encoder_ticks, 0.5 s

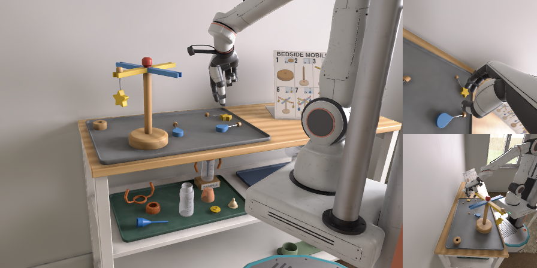R joints 3 -7 125 -56 53 49, 549 -121 105, -14 -12 -98, 74 -67 -2, 37, tips 21 37 176, 33 96 178, 9 95 177, -14 57 94, -30 55 84. Torso joints 325. Camera -208 819 431, 62 -69 -36, -73 -68 4
2077,1965,3466,1405,2646,2601,37,21,37,176,33,96,178,9,95,177,-14,57,94,-30,55,84,325

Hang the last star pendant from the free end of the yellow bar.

2199,2016,3511,1421,2438,2779,37,21,37,176,33,96,178,9,95,177,-14,57,94,-30,55,84,325
